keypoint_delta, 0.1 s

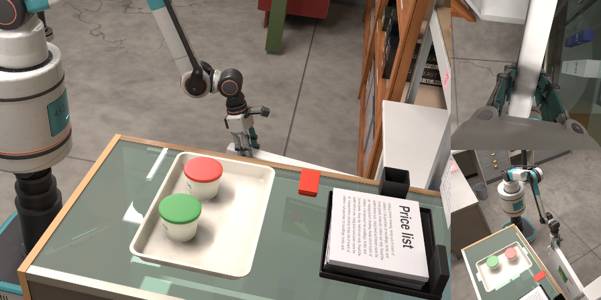R 132 1013 1404, 29 95 -13, -37 -1 -93, 43. Camera 1771, 3 58 81, 100 -5 0

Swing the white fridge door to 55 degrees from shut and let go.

R521501544503499485496500501
